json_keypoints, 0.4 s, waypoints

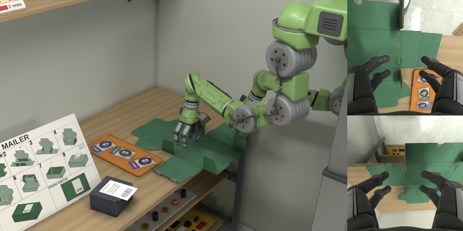R 401 -123 115, 34 5 -94, -3 100 5, 66, tips 19 -41 142, 18 41 142, -18 41 143, -18 -41 142. L 501 119 109, 0 10 -100, 0 100 10, 66, tips 18 41 143, 18 -41 143, -18 -41 142, -18 41 143. Base. Camera -438 1439 1091, 54 -70 -47, -78 -62 3
{"right": {"points": [360.3, -129.2, 227.9, 402.3, -165.6, 113.2, 400.0, -79.7, 117.3], "thumb": [18.5, -41.1, 142.2], "index": [18.4, 41.0, 142.4], "middle": [-18.4, 40.7, 142.5], "ring": [-18.4, -40.8, 142.5]}, "left": {"points": [501.1, 106.9, 228.0, 500.8, 161.5, 112.8, 501.1, 75.9, 104.3], "thumb": [18.3, 41.3, 142.8], "index": [18.4, -40.7, 142.7], "middle": [-18.4, -41.3, 142.5], "ring": [-18.4, 41.1, 142.9]}, "base": [0.0, 0.0, 0.000]}

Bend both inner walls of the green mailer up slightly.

{"right": {"points": [396.2, -161.3, 221.3, 426.7, -188.6, 103.2, 425.2, -119.4, 107.2], "thumb": [18.5, -31.1, 132.2], "index": [18.4, 30.0, 130.4], "middle": [-18.4, 29.7, 130.5], "ring": [-18.4, -29.8, 130.5]}, "left": {"points": [501.3, 138.9, 218.0, 501.0, 185.2, 102.0, 501.2, 116.3, 95.1], "thumb": [18.3, 31.3, 131.8], "index": [18.4, -29.7, 130.7], "middle": [-18.4, -29.3, 130.5], "ring": [-18.4, 30.1, 130.9]}, "base": [0.0, -0.5, 0.000]}
